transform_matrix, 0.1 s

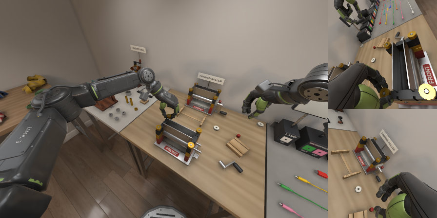R 453 -307 234, 0 0 -100, 100 0 0, 16, tips 15 31 124, 24 62 125, 7 62 125, -10 41 66, -22 39 60. L 509 10 141, 0 0 -100, 7 100 0, 14, tips 22 -32 124, 23 -62 125, 6 -60 124, -10 -41 57, -22 -41 51. Base. Camera 107 5 550, 74 6 -67, 8 -100 0
right matrix: 0.005 1.000 0.003 0.453 1.000 -0.005 -0.001 -0.307 -0.001 0.003 -1.000 0.234; gripper: 0.016; thumb: 0.015 0.031 0.124; index: 0.024 0.062 0.125; middle: 0.007 0.062 0.125; ring: -0.010 0.041 0.066; little: -0.022 0.039 0.060
left matrix: -0.998 0.066 -0.003 0.509 0.066 0.998 0.000 0.010 0.003 0.000 -1.000 0.141; gripper: 0.014; thumb: 0.022 -0.032 0.124; index: 0.023 -0.062 0.125; middle: 0.006 -0.060 0.124; ring: -0.010 -0.041 0.057; little: -0.022 -0.041 0.051
base: 0.000 0.000 0.000

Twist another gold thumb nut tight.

right index: 0.024 0.063 0.125; ring: -0.010 0.041 0.065; little: -0.021 0.039 0.060
left matrix: -0.996 0.084 -0.002 0.508 0.084 0.996 0.001 0.010 0.002 0.001 -1.000 0.142; gripper: 0.000; thumb: 0.013 -0.070 0.105; index: 0.021 -0.043 0.117; middle: 0.005 -0.045 0.116; ring: -0.010 -0.043 0.056; little: -0.021 -0.041 0.051
